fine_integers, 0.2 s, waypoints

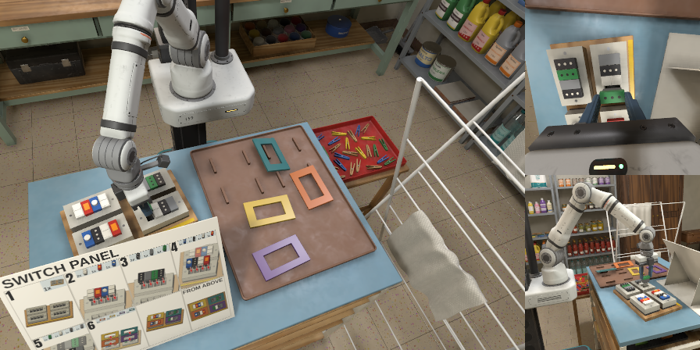R 533 -243 963, -1 10 -100, 98 18 1, 44. Base. Camera 1052 -190 1779, -51 28 -81, 35 93 10
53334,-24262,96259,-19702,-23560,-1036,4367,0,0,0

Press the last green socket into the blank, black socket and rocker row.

53331,-24207,96178,-19705,-23555,-1038,3468,-22,0,-1
